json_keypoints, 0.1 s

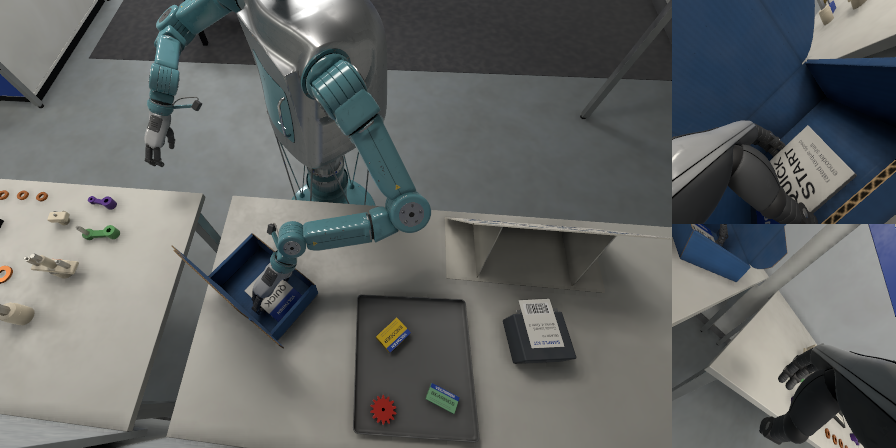R 474 -101 957, 20 -16 -97, 76 65 5, 52, tips 15 13 124, 22 80 125, 4 80 126. L 388 407 837, 2 1 -100, -94 -33 -3, 92, tips 15 6 124, 21 -100 126, 4 -100 126. Base. Camera 332 747 1791, -19 -40 -90, -86 51 -5
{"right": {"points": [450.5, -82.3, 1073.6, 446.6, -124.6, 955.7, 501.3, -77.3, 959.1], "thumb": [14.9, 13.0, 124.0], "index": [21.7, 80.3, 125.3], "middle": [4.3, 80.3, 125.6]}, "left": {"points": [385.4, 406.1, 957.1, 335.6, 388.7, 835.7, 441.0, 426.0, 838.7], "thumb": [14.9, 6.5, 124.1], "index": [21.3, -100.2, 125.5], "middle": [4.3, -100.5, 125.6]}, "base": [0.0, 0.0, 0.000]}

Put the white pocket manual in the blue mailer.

{"right": {"points": [450.5, -82.4, 1073.5, 446.6, -124.6, 955.6, 501.2, -77.4, 959.0], "thumb": [14.8, 13.7, 123.9], "index": [21.6, 80.5, 125.3], "middle": [4.3, 79.7, 125.1]}, "left": {"points": [385.1, 406.1, 957.5, 334.2, 388.2, 836.0, 441.9, 426.5, 839.1], "thumb": [14.9, 8.5, 124.2], "index": [21.3, -102.2, 125.5], "middle": [4.3, -102.5, 125.6]}}
